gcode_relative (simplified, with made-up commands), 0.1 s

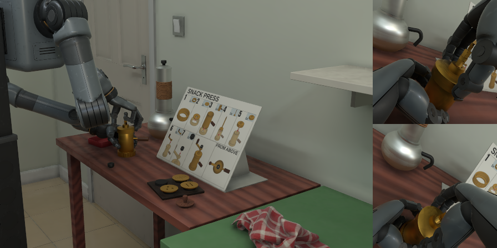R 390 -111 110, 0 1 -100, 86 -52 0, 60, tips 17 7 123, 27 83 124, 6 83 125, -14 43 56. L 390 -108 42, -18 -86 -47, -98 21 0, 50, tips 17 -13 124, 26 -78 125, 6 -80 124, -14 -42 56. Base. Camera -830 -1445 616, 74 62 -27, 65 -76 0

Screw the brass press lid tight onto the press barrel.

T1 G91 G1 X0.0 Y0.0 Z0.0 A-0.1 B-0.1 C-7.3 S45.3
T2 G91 G1 X0.0 Y0.0 Z0.0 A0.0 B0.0 C0.0 S34.9
